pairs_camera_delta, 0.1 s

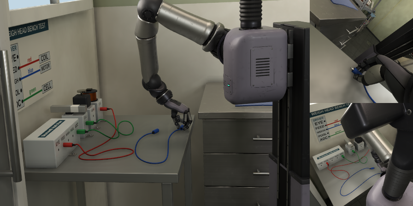R 98 86 1896, 7 94 32, 97 1 -24, 8, tips 12 30 104, 20 50 106, 4 51 104, -8 34 53. Base. Camera 1418, -5 -97 -23

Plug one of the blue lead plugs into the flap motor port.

position x=-1 y=-21 z=-5 rotation rx=+0.0 ry=-1.6 rz=+0.3 grip=-8 thumb thumb_x=+3 thumb_y=+24 thumb_z=-11 index index_x=-3 index_y=-14 index_z=-6 middle middle_x=+0 middle_y=-10 middle_z=-5 ring ring_x=+0 ring_y=+0 ring_z=-2 | base forward=+0 left=+0 turn_left=+0.0
